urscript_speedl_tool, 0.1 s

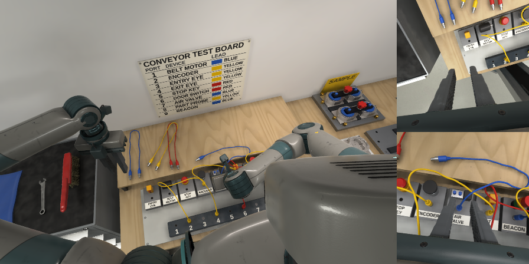R 49 872 346, -13 87 48, 97 0 25, 30. L -313 653 286, 1 99 -16, 100 0 6, 30. Base. Camera 1861, -5 84 54, 100 6 0

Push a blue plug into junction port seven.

speedl(in_tool([0.109, -0.015, -0.066, -0.36, -0.59, 0.71]), a=5) # right
rq_move(194) # right
speedl(in_tool([0.000, 0.000, 0.000, 0.00, 0.00, 0.00]), a=5) # left
rq_move(196) # left
set_base([0.000, 0.000, 0.00])
